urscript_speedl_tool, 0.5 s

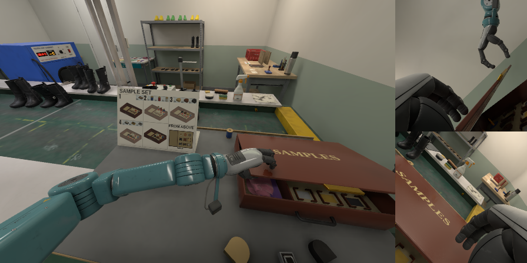R 497 272 165, 0 99 15, 5 -15 99, 50, tips 15 14 124, 21 80 125, 4 80 125. L 191 324 239, 71 68 19, -66 73 -18, 36, tips 15 -22 124, 21 -73 125, 4 -73 125. Base. Head 0 37. Camera 490, 0 60 80, 100 0 0

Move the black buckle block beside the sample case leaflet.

speedl(in_tool([-0.058, 0.073, 0.013, 0.15, -0.04, 0.63]), a=5) # right
rq_move(121) # right
set_thumb([0.000, 0.000, 0.000]) # right
set_index([0.000, 0.000, 0.000]) # right
set_middle([0.000, 0.000, 0.000]) # right
speedl(in_tool([0.000, 0.000, 0.000, 0.00, 0.00, 0.00]), a=5) # left
rq_move(164) # left
set_thumb([0.000, 0.000, 0.000]) # left
set_index([0.000, 0.000, 0.000]) # left
set_middle([0.000, 0.000, 0.000]) # left
set_base([0.000, 0.000, 0.000])
set_head([0.00, 0.00])
